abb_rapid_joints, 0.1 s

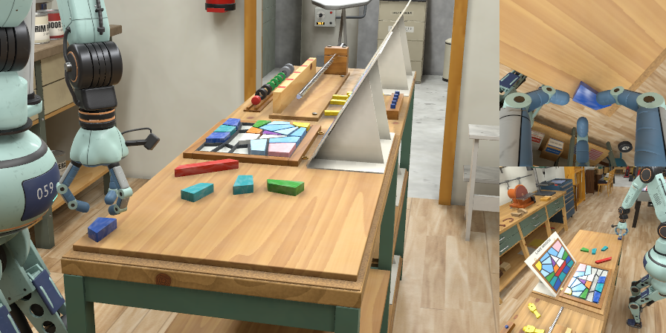R joints 35 24 126 10 25 45, 305 -223 49, 0 0 -100, 2 -100 0, 43, tips 0 -29 132, 26 15 132, -26 14 132. Torso joints 289. Base. Camera 855 -1368 519, -23 93 -30, 97 25 0
MoveAbsJ [34.7,23.8,126.0,10.0,24.9,45.5], vmax, fine, tool0;
g_MoveTo 43.3;
Set_thumb [0.0,-29.4,132.3];
Set_index [25.8,15.1,132.4];
Set_middle [-25.7,14.5,132.2];
Set_torso [288.7];
Set_base [0.0,0.0,0.0];

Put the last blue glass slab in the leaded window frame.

MoveAbsJ [34.8,24.0,125.8,9.5,24.6,45.7], vmax, fine, tool0;
g_MoveTo 43.6;
Set_index [26.1,15.2,132.5];
Set_middle [-26.0,14.6,132.3];
